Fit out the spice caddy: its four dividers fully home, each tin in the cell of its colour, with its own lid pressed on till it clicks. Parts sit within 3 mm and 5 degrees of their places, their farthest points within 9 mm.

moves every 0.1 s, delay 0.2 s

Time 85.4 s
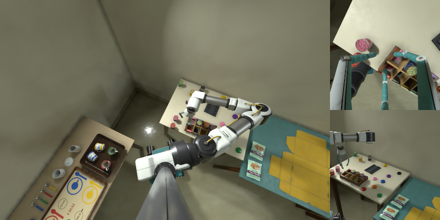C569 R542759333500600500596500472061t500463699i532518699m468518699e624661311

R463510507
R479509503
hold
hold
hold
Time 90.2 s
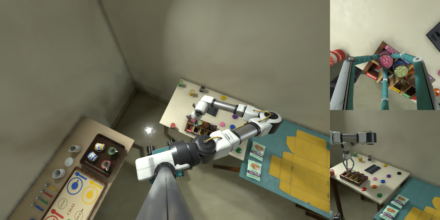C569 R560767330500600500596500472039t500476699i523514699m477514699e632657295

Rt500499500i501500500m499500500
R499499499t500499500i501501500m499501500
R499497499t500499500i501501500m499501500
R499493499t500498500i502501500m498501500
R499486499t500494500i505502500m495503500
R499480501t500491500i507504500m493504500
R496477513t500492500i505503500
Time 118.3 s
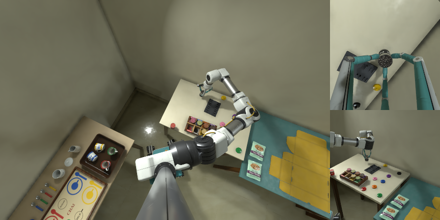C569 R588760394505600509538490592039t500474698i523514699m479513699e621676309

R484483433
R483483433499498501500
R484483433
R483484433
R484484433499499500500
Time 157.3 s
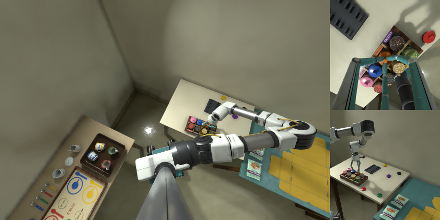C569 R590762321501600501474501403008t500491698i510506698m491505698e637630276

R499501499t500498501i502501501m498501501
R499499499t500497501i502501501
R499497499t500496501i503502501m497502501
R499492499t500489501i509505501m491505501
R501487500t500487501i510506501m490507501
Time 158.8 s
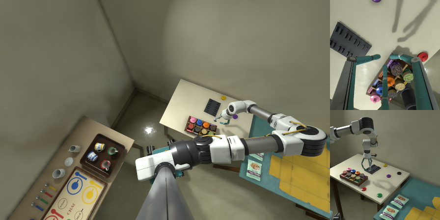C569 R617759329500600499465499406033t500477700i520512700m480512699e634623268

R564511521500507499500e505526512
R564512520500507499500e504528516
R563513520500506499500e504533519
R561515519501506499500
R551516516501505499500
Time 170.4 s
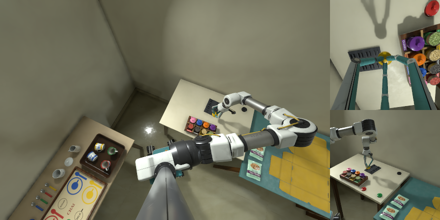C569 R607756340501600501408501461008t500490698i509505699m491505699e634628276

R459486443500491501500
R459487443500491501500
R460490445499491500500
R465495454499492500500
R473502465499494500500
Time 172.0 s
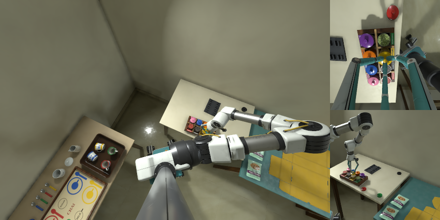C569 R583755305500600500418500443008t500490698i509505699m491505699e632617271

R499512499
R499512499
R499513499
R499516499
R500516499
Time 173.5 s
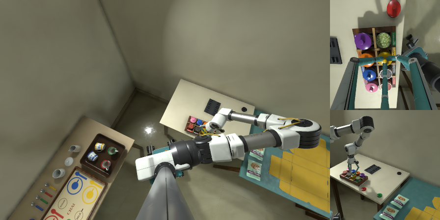C569 R584762305500600500418500443010t500488697i510505697m490506697e634623275

R498486500i504502500m496502500
R498479500t500498500
R498475499t500498501i503502501m497502501
R498475499t500497501i503502501
R498479498t500497501i503502501m498502501
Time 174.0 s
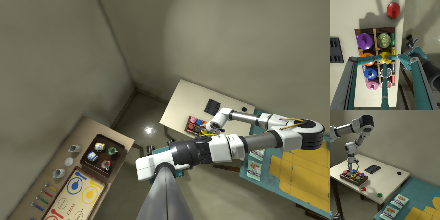C569 R583759305500600499418500443021t500483698i515508698m485508698e633620273

R498486499t500497501m498501501
Ri501501501
Rt500499500
hold
hold
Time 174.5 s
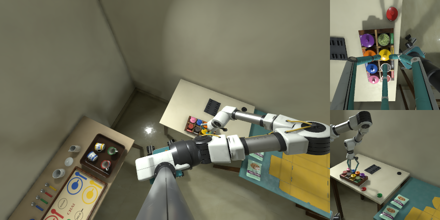C569 R583751305500600500418500443029t500479700i518510699m482510699e631613269

B498499500
B493495502
B486488505
B477481508
B470475510
B463470513
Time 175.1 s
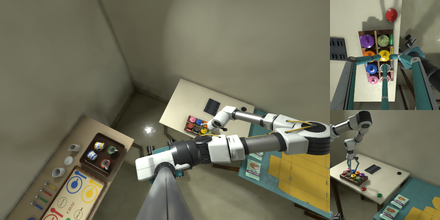C569 R584751305501600499418500443030t500479699i518511700m482510699e633613268

B457465515
B452462517
B448459518
B446456519
B444454519
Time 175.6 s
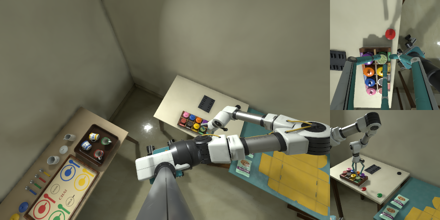C569 R584751305500600499418500443030t500479699i518511700m482510699e632613269

B443454519
B444455519
B446456519
B449458518
B452461517
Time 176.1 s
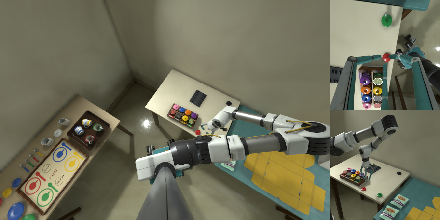C569 R583751305500600499418500443030t500479699i518511700m482510699e631613269

B457466515
B463471513
B470476510
R496498500500500500500 B477481508
R497499500 B485488505
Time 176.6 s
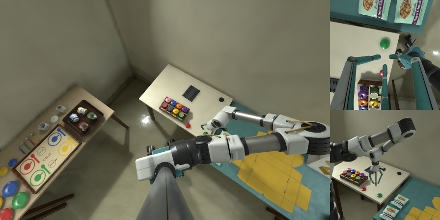C569 R582751305500600500418500443030t500479699i518511700m482510699e629613269

B493494503
hold
hold
hold
hold
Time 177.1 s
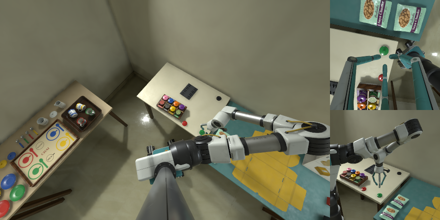C569 R581751305500600500418500443030t500479699i518511700m482510699e629613268

hold
R507502511t500498500i501501500m499501500
R514504524
R523507539t500499500m499501500
R529509549
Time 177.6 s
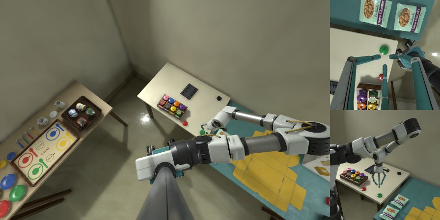C569 R583751305500600500418500443030t500478699i519511700m481511699e631613269

R533510555
R534510557
R535510558
R535510558
R534510557
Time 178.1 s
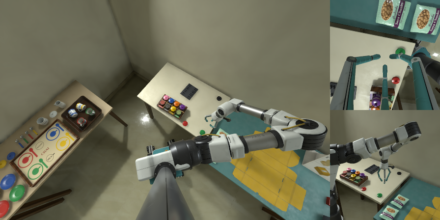C569 R595755325500600499418499443033t500477699i519511700m480511700e633620274

R534510557
R534510557
R535510557
R534510557
R534510557
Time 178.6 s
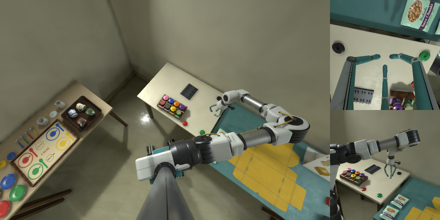C569 R610760350500600499418499443033t500477699i519511700m480511700e635635282

R534510557
R535511557502500499500
R535512556
R533513553
R527515544
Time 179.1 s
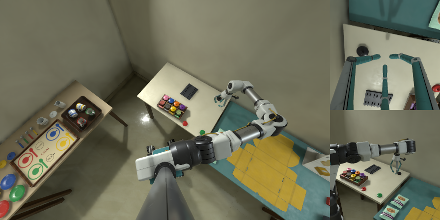C569 R623764372499600499418499443033t500477699i519511700m480511700e632656293

R519516533
R511512518
hold
hold
hold
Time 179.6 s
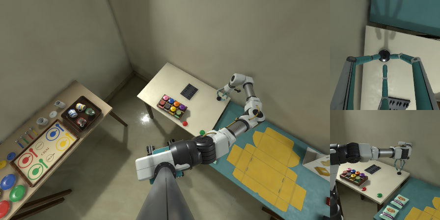C569 R635771391499600500418499443033t500477699i519511700m480511700e623673306

R499498499
R499498499
R498501498t500505500i495497500m504497500
R496508497499500500500
R495513497t500505500i495497500m504497500
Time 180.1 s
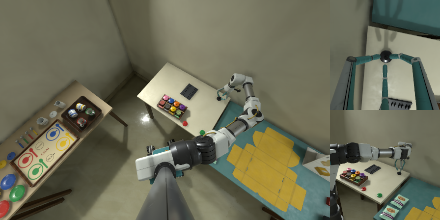C569 R636772393500600500418500443032t500477699i519511700m481511700e623674306

R496514498t500505500i495497500m504498500
R498511498t500505500i495497500m504498500
R499507498t500505500i495497500m504498500
R499504498t500505500i495497500m504498500
Rt500505500i495497500m504498500
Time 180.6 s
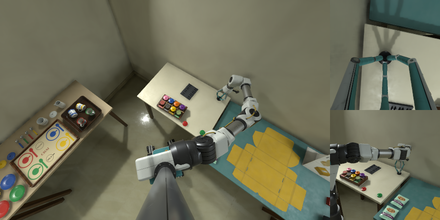C569 R635777392500600499418499443014t500487699i510506700m488507699e622676307

R499500498t500503499i495497498m505497498
R499500498t500508497i489493495m512493495
R495495498t500513494i483490491m518490492
R488486496
R473477493i483491492
R456473490m517490492
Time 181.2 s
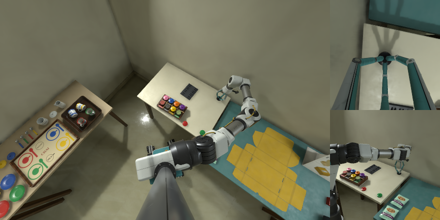C569 R635778392500600499418500443009t500489699i508505700m489506699e622677308

R443475487
R436479485
R433482485
R432483485
R432483485
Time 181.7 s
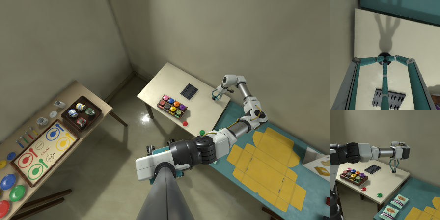C569 R618770389501600500418500443008t500490698i508505699m490506699e626670303

R432483485
R433484485e495504508
R432484485e492507512
R432485485e490510514
R432484485e487512517
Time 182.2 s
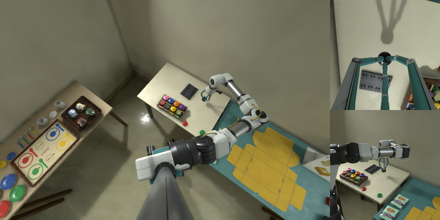C569 R590763383500600500418500443008t500490698i508505699m490506699e626670304

R433484485
R433484486
R433484486
R432485485
R433484485
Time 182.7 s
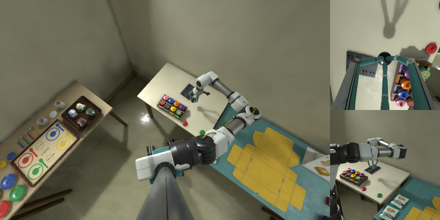C569 R562757377500600500418500443008t500490698i508505699m490506699e620675311

R433485485
R433485485
R432485485
R432487485
R432490485
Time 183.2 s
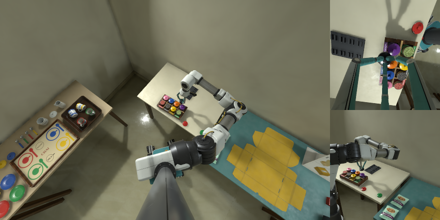C569 R534751371500600500418500443008t500490698i508505699m490506699e608683323

R440497486t500511496i482492492
R453506489
R470510492
R485508496
hold
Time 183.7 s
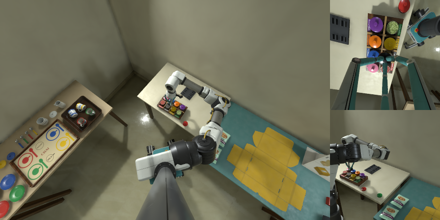C569 R508749365500600499418500443008t500490698i507505699m489506699e590691334

hold
hold
hold
R500507498
R500516497501500500500
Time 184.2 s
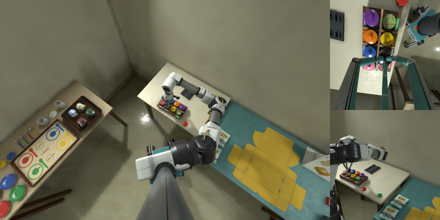C569 R505751365500600499418500443008t500490698i507505699m489506699e587692335

R501523497
R500523497
R500519499
R499515499
R499513499
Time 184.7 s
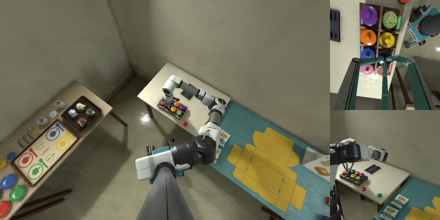C569 R505759364500600500418500443008t500490698i507505699m489506699e588695334

R499512498
R499513498
R500517499
R500517499t500512496i484490494m517491494
hold
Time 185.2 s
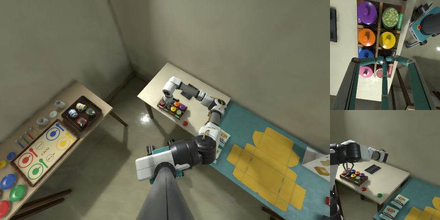C569 R505762365500600501418500443008t500490698i507505698m489505698e587696334

hold
R500511499499500499500t500510497i488493496m513493496
R500507499t500503499i496498499m504498499
R500504499t500499500i501500500m499500500
R500502499t500499500i501501500m499501500
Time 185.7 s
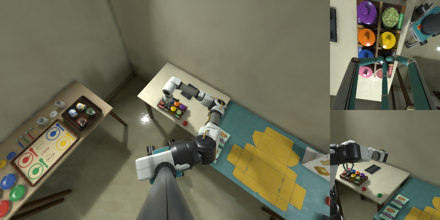C569 R505762366500600501418500443008t500489698i508504698m489505698e587696334

R500500498t500498500i502501500m498501500
R500497498t500497501i502501501m498501501
R500492498t500493501i507504501m494503501
R501485497t500489502i511506502m491506502
R508477490500499500500t500493501i508505501m494504501
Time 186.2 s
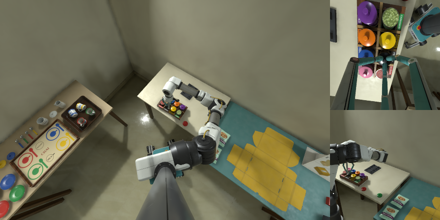C569 R505762365500600500418500443014t500486698i510506698m487507698e587696333

R519474480500498500500
R533481467500496500500
R543492457500495500500e551481472
R549503451500494500500
R551509450500493499500
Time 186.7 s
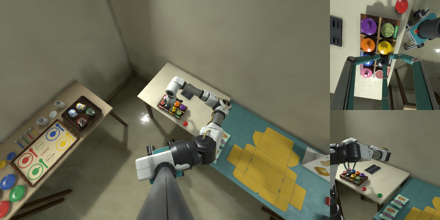C569 R512755358500600500420500440033t500478699i519511699m480511699e594693331

R551513450499493499500
R550517451499493499500
R548522453499494500500
R544527456500495500500
R534531466500496500500
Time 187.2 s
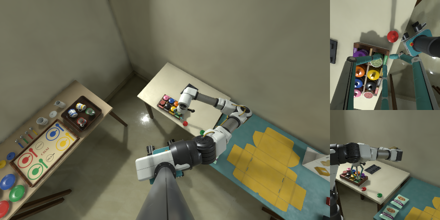C569 R533759338500600501426501433033t500478699i520512699m480511699e616683314

R522532477
R510523488499498500500
hold
hold
hold
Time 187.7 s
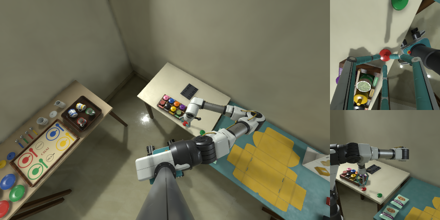C569 R545771327500600500429500429033t500478699i520512699m480511699e626674302

hold
R500507499t500505500i496498500m504498500
R500514499
R500517498t500505500i496498500m504498500
R499515498t500505500i496498500m504498500
R498510499i497498500m504498500
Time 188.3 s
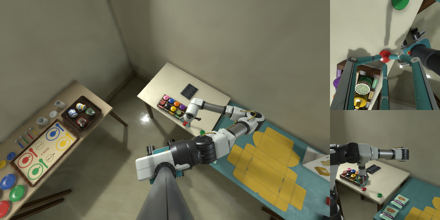C569 R545774327500600500429500429025t500482699i517510699m483510699e626675302

R499507499t500505500i497498500m504498500
Rt500504500i497498500m504498500
Rt500505500i497498500m504498500
R499500499t500505500i496498500m504498500
R499498499t500502499i497498499m503498499
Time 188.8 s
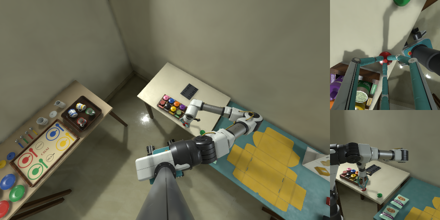C569 R545778327500600500429500429013t500489699i512507699m489507699e625678302

R498487500t500507497i490494496m509494496
R496471502t500512495i484490493m516490493
R489454508t500513495i483490493m517490493
R480445516t500512495m516491493
R468448526e483508526
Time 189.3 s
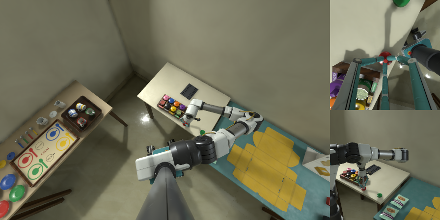C569 R545775327500600500429500429009t500491699i510506699m490506699e625676302

R459456534e471519537
R452468541i483490493e460526544
R448477544
R446484545
R445488546
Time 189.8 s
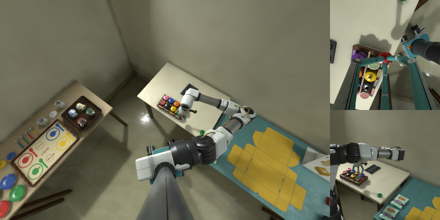C569 R532756338500600500429500429008t500492698i510506699m491506699e617681314

R445490546
R445491546
R446492546
R447494545
R455500538
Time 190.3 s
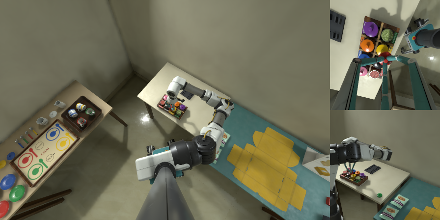C569 R510751358500600499429500429008t500492698i510506699m491506699e593691332

R465505529
R480505516
R491502507
hold
R499499499
